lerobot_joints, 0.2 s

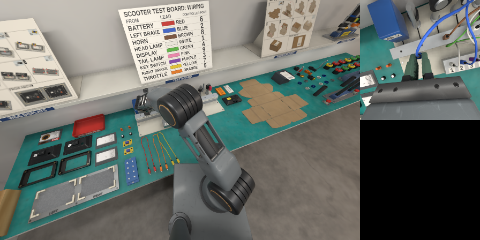R joints -44 43 90 -43 24 68, 526 379 949, 53 12 -84, 22 -97 0, 12. Torso joints 543. Base. Head 0 55. Camera 12 167 1559, 57 0 -82, 0 -100 0
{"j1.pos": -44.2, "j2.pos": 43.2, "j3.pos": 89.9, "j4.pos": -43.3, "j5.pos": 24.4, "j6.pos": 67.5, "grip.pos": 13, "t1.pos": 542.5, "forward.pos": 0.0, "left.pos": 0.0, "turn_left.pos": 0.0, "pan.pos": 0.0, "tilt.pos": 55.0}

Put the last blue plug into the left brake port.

{"j1.pos": -43.3, "j2.pos": 48.1, "j3.pos": 86.6, "j4.pos": -50.6, "j5.pos": 22.2, "j6.pos": 74.2, "grip.pos": 0, "t1.pos": 542.6, "forward.pos": 0.0, "left.pos": 0.0, "turn_left.pos": 0.0, "pan.pos": -0.1, "tilt.pos": 54.9}
